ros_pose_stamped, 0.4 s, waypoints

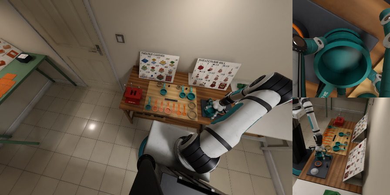R 524 -292 74, 1 1 -100, 33 94 1, 85, tips 0 -50 147, 93 -30 143, 31 42 147, -29 41 146, -94 -31 143. Base. Camera 4 205 964, 45 15 -88, 31 -95 0
pose: {position: {x: 0.5245, y: -0.2923, z: 0.0739}, orientation: {x: 0.167, y: 0.986, z: 0.005, w: 0.003}}
gripper: {position: 0.0854}
thumb: {thumb_x: 0.0000, thumb_y: -0.0501, thumb_z: 0.1466}
index: {index_x: 0.0930, index_y: -0.0299, index_z: 0.1428}
middle: {middle_x: 0.0308, middle_y: 0.0417, middle_z: 0.1467}
ring: {ring_x: -0.0291, ring_y: 0.0408, ring_z: 0.1460}
little: {little_x: -0.0942, little_y: -0.0309, little_z: 0.1428}
base: {forward: 0.0000, left: 0.0000, turn_left: 0.000}

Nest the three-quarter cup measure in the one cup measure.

pose: {position: {x: 0.5239, y: -0.2920, z: 0.0712}, orientation: {x: 0.167, y: 0.986, z: 0.000, w: 0.000}}
gripper: {position: 0.0901}
thumb: {thumb_x: 0.0000, thumb_y: -0.0530, thumb_z: 0.1466}
index: {index_x: 0.0934, index_y: -0.0300, index_z: 0.1428}
middle: {middle_x: 0.0326, middle_y: 0.0442, middle_z: 0.1474}
ring: {ring_x: -0.0305, ring_y: 0.0430, ring_z: 0.1463}
little: {little_x: -0.0938, little_y: -0.0309, little_z: 0.1430}
base: {forward: -0.0001, left: -0.0001, turn_left: 0.000}
